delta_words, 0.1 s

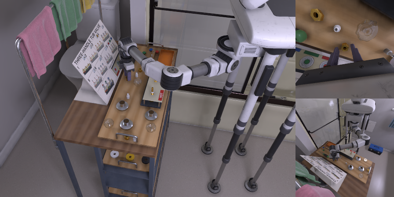R -100 1055 1195, 0 100 1, 40 0 -91, 37. Camera 1096, 1 72 69, 100 -2 0

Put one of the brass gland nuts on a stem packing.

R down 11 tipaway 0
